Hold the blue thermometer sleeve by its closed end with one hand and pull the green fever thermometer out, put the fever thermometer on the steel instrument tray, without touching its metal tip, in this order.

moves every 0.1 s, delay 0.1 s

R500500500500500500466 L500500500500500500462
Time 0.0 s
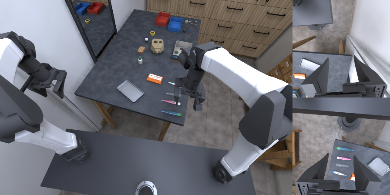C559 R545628320499600501401499514075 L399621329498600500401498513075

R502501501502497501500 L505501501501502499500
R505504502504492503500 L512502501502505498500
R507506502506488504500 L524505502504509497500
R509507503507486505500 L538507504505513495500
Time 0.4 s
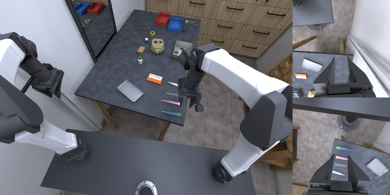C559 R546630320497600503400497507041 L401622329500600501401500516037

R510508504507485505500 L548509505505516494500
R510509505507485505500 L553511503505517493500
R509510506507486505500 L554512502505517493500
R508510505507486505500 L554513503505517493500
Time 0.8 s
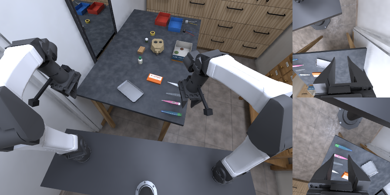C559 R549633322490599510401492488041 L419626331508599506407505536037

R508510505507485505500 L554513503505517493500
R509510504507485505500 L554513502504517492500
R509510505507485505500 L554515501503517492500
R509510504507485505500 L554517503502517493500
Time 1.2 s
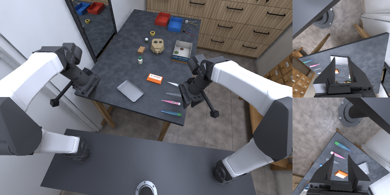C559 R552638324483597515406488469041 L438631333519598509419510557037

R508510504507485504500 L555518502501517493500
R508511504507486504500 L555517501502517493500
R508511505507486505500 L555516500503518493500
R508511505507485505500 L555514503504519493500
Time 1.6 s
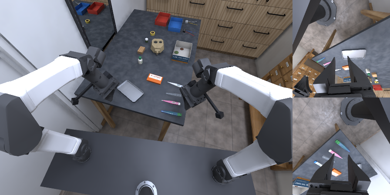C559 R555642326475595519414487450041 L458636334529595508436513575037

R506512504507485505500 L555513505504519493500
R505514504507485504500 L555512505504518493500
R505516503506485504500 L556510506505519492500
R505519502504485505500 L557510507506519491500
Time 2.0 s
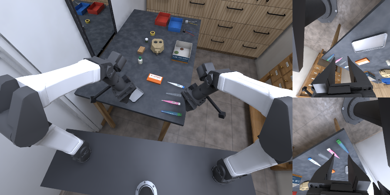C559 R557648327466592521426488434041 L477641335538592504456514589037

R504520501504485505500 L557511506506519491500
R503520501504485504500 L556512506505519492500
R503519500504485504500 L556514506505519492500
R503518501504486505500 L555516505505519492500
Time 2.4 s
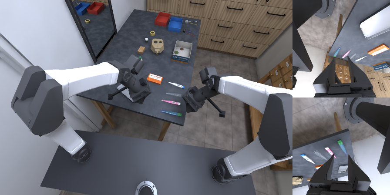C559 R559653329458588520441490420041 L497646337547588500480511597037

R502518500505486505500 L555519503505519492500
R501518500505486505500 L553522502505519492500
R500518500505485505500 L551527500505520492500
R499518500505485505500 L548532499504519492500
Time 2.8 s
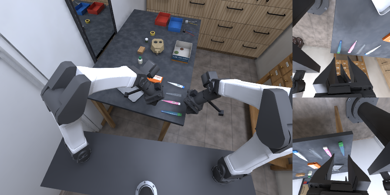C559 R559659330449584517457493410041 L516653338554584493504506600037

R497518499505486504500 L540533498504516493500
R496517499504488504500 L530530498503512495500
R495515499503491504500 L519523498
R495512498501494503500 L512516498500504498500
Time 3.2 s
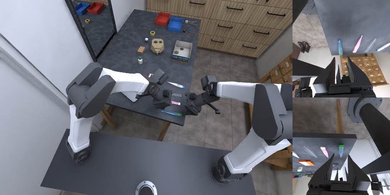C559 R558664330443581514474498403041 L528664337558580486522501598037

R496509497500496501500 L508510498
hold
hold
hold
R496511497499500500500 L501513497500501501500
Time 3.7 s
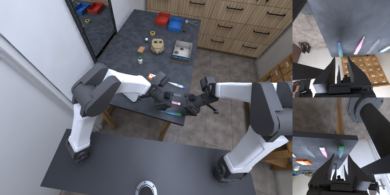C559 R557666330441580513478499403041 L529667337558580486523501597037

R493518498499500499500 L498524495500501502500
R491522498 L498531495500502503500
R490522498500500498500 L499532495500502503500
R492520498 L502527497501502502500
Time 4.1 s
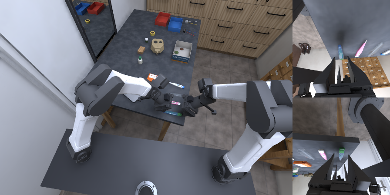C559 R555670331442580513478499403041 L529672336557581486523501597037

R494517497500500499500 L505521498502501501500
R497515497 L505516498
R498513496 L503515498
R498510495499500499500 L501512498
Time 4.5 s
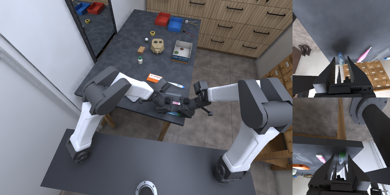C559 R553676331442580515478502403041 L531678336557581486524499597037

hold
hold
L498510498499500504500
L497511497499500505500
